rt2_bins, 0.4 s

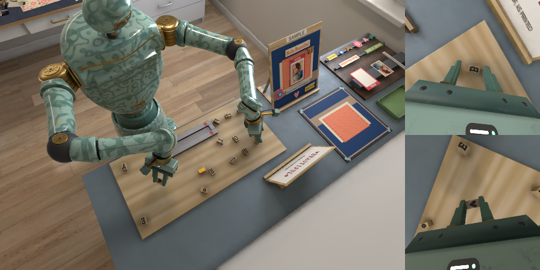R 597 -145 80, 21 -36 -91, -86 -51 0, 29. L 688 321 65, 34 27 -90, 62 -78 0, 50. Base. Camera 870 -184 913, -35 31 -88, 62 79 3

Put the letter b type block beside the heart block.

0 121 138 140 128 128 184 211 128 128 128 128 128 128 138 128 128 128
